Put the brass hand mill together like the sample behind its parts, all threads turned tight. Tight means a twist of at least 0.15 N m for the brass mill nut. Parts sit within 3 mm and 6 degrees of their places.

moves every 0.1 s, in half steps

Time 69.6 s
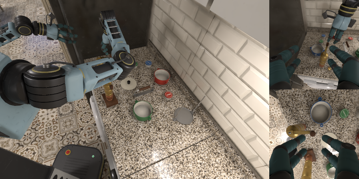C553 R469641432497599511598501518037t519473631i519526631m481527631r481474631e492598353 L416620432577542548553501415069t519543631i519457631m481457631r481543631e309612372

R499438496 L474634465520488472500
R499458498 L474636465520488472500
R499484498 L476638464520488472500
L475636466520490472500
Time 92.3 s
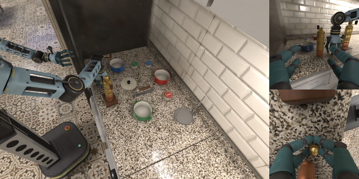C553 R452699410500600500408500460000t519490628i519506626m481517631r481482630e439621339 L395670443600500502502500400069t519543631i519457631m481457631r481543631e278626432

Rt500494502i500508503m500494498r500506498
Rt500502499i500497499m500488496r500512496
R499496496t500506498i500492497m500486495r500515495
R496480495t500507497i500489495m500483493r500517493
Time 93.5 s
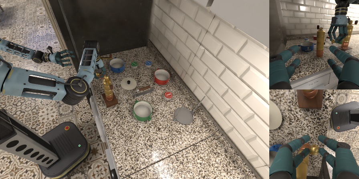C553 R449672409501600501415501447017t519483631i519516631m481519632r481481632e447615332 L395670443600500502502500400069t519543631i519457631m481457631r481543631e278626432

R494452500498414501500m500495499 L501500497
R492456501498410501500 L512500493
R492456501501408502500m500494498r500505498 L524500489
R492456501501408502500m500494498 L535498485
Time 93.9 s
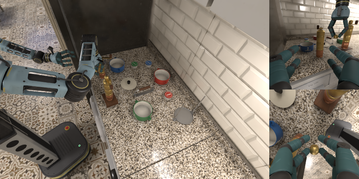C553 R448664409500600500455500411017t519483631i519516631m481519632r481482632e450609333 L397670442600500502502500400069t519543631i519457631m481457631r481543631e279627432

R492454501500408500500r500506498 L541498483
R491454503500408500500m500493498r500506498 L544498482
R491456503500406500500 L544500482
R490456508500406500500 L542500481
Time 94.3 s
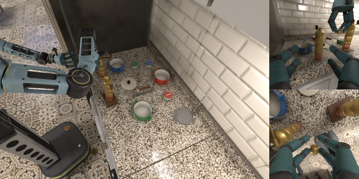C553 R446656410500600500510500400017t519483631i519516631m481519632r481482632e453604334 L405670440600500502502500400069t519543631i519457631m481457631r481543631e285631430

R490456508500408500500m500492497r500507497 L542498481
R489456510500408500500e503478520 L542498481
R490458512500408500500 L543498482
R489460517500406500500m500492497 L543500482
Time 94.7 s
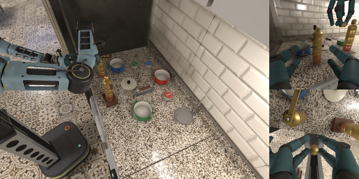C553 R445649412500600500562500422017t519483631i519516631m481518631r481482631e454600336 L413670437600500502502500400069t519543631i519457631m481457631r481543631e291634428

R490462520500408500500r500508497 L543498484
R489466527500408500500m500491497 L544500486
R488472532500408500500r500509497 L544498486502500499500
R489478536500406500500r500509498 L545500488
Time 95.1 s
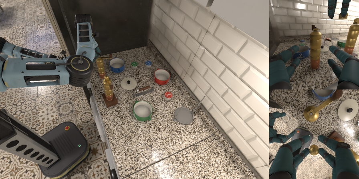C553 R443643417500600500595500468017t519483631i519517631m481518631r481482631e454595341 L421670434600500502502500400069t519543631i519457631m481457631r481543631e297637427

R492486537500406500500 L543498491
R493492541500406500500r500510498 L542498493
R498498541502408499500m500490497r500510497 L537498495
R500504540502408499500 L524498496
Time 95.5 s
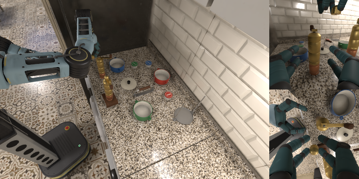C553 R442641424500600499597501524017t519483631i519517631m481518631r481482632e451592349 L429670433600499502502500400069t519543631i519457631m481457631r481543631e305638426

R502508540502408499500r500511497
R504510539500406500500
R505510538500408500500r500511496
R506510534502420499500m500489496r500511496 L497500499
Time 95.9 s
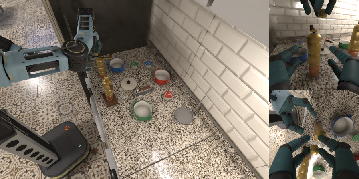C553 R443643432499600499569501573017t519483631i519517631m481518631r481482632e447589355 L431670433600499502502501400069t519543631i519457631m481457631r481543631e306638426

R508508527502436499500
R505504515502460499500r500511496
Rm500488496
Rr500512496
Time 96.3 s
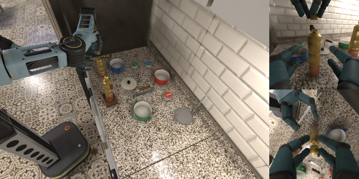C553 R444645436500600500544501590017t519483631i519517631m481518631r481482632e445588359 L430670433600499502502500400069t519543631i519457631m481457631r481543631e306638426

hold
Rr500512495
Rm500487495 L501498497i500501500r500499500
L512498498t500495500i500508500m500508500r500492500
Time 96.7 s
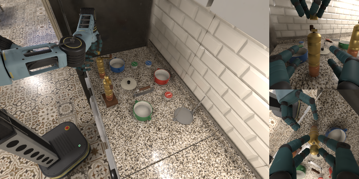C553 R444645436500600500544500590017t519483631i519517631m481518631r481482631e445588359 L431670433600500502502500400069t519543631i519457631m481457631r481543631e306638426

L525498499t500497500i500503500m500503500r500497500
Rr500513495 L540498498t500493500i500510500m500510500r500490500
Rm500487495 L551498499t500501500i500499500m500499500r500501500
L554498497t500501500i500498500r500502500
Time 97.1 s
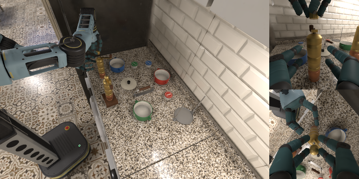C553 R444645436500600500544500590017t519483631i519517631m481518631r481482631e445588359 L437670433600499502502500400057t519538631i519464631m481464631r481536631e312638426

Rm500486495 L554498497499500503500
Rr500514495 L546498498
L538498499
L521498499
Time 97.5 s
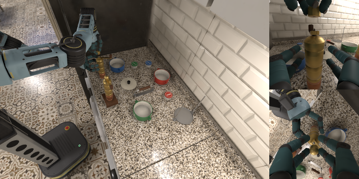C553 R444645436500600500544500590017t519483631i519517631m481518631r481482631e445588359 L446670433600500501501500400063t519540631i519460631m481461631r481539631e321637426

hold
Rm500485495 L499498498
Rr500515495 Lt500494500i500506500m500506500r500494500
Lt500488500i500512500m500512500r500488500
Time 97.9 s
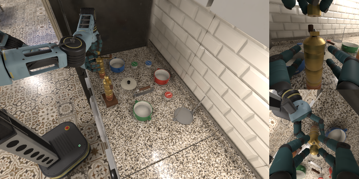C553 R444645436500600500544500590017t519483631i519517631m481517631r481482631e445588359 L447670433600500502502500400059t519537631i519462631m481462631r481537631e323637425

Lt500488500i500512500r500488500
Rr500515494 L499498498t500488500i500512500m500512500r500488500
Rr500516494 Lt500497499i500504499m500505499r500496499
Lt500488496i500520494m500520494r500481494
Rm500484494 Lt500478492i500535486m500535486r500466486
Lt500473489i500541481m500541480r500460481
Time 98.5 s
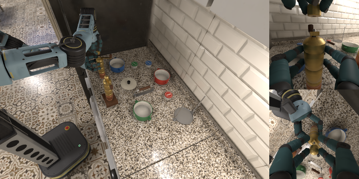C553 R444645436500600500544500590017t519483631i519517631m481518631r481482631e445588359 L447670433600500502502500400041t519528630i519471631m481471631r481528631e323637425

Lt500474490m500540481
hold
Rr500517494
Lt500475491
Rm500483494
Rr500517493
hold
L497500499
L497504499
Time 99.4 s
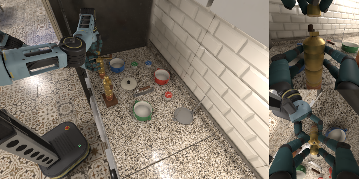C553 R444645436500600500544500590017t519483631i519517631m481518632r481483631e445588359 L447670433600500502502500400040t519528630i519471631m481471631r481528631e323637425

Rm500482493 L497506499
Rr500518493 L497508499
hold
hold
hold
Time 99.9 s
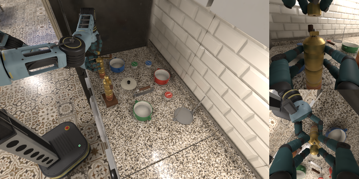C553 R444644435500600500544500590017t519483631i519517631m481518632r481483631e445588359 L447670433600500502502500400040t519528630i519471631m481471631r481528631e323637425

R500508500m500481492
R499516498
R499524498
R499524498
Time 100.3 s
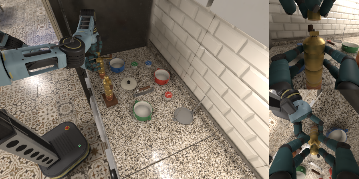C553 R444647435500600500544500590017t519483631i519517631m481517631r481483631e445589359 L447670433600500502502500400040t519528630i519471631m481471631r481528631e323637425

R500522500
R500516500m500481492r500519492
R500512500
R499508498500502500500
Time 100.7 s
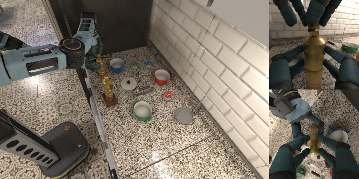C553 R444650436500600500544500590017t519483631i519517631m481517631r481483631e444591359 L447670433600500502502500400040t519528630i519471631m481471631r481528631e323637425

R500504500500522500500
R501502504500548500500m500480491
R507502508500582500500e487512511
R510502509500610500500
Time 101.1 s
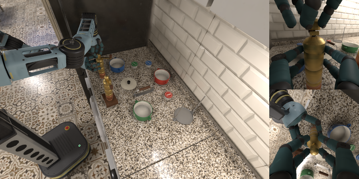C553 R445651436500600500565500576017t519483631i519517631m481518631r481483631e443591360 L447670433600500501501500400040t519528630i519471631m481471631r481528631e323637426

R513502508500626500500
R515502505500634500500m500479491r500519492
R517502500500634500500
R516502498500634500500
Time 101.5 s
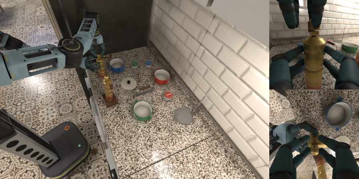C553 R448651438500600500600500509017t519483631i519517631m481518631r481484631e441593362 L447670433600500501501500400040t519528630i519471631m481471631r481528631e323637426

R516502492500634500500m500478491
R516502490500636500500
R514502486500636500500
R511502483500636500500m500477491r500519493
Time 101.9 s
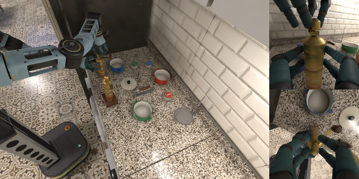C553 R451651437500600500575500433017t519483631i519517631m481518631r481483631e442593361 L447670433600500501501500400040t519528630i519471631m481471631r481528631e323637426

R506502481500634500500
R503502480500634500500e506524481
R499502479500634500500m500477490
R495502481500634500500
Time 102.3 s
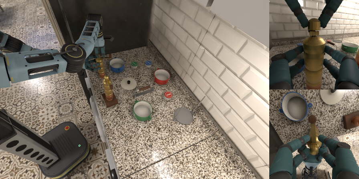C553 R452651434500600500502500400017t519483631i519517631m481517631r481483631e443597358 L447670433600499501501500400040t519528630i519471631m481471631r481528631e323637426

R491502482500634500500
R488502483501634502500r500520492
R484502486501634502500
R481502488500634500500m500477490
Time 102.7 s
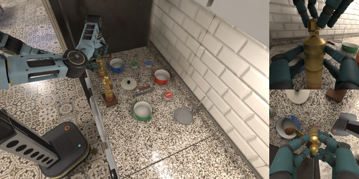C553 R451651430500600501429500430017t519483631i519517631m481517631r481482632e444600354 L447670434600500502502500400040t519527630i519471631m481471631r481528631e323637426

R480502492500634500500
R477502496498634501500r500521491
R479502501501634502500e479526507
R478502504501634502500r500522491
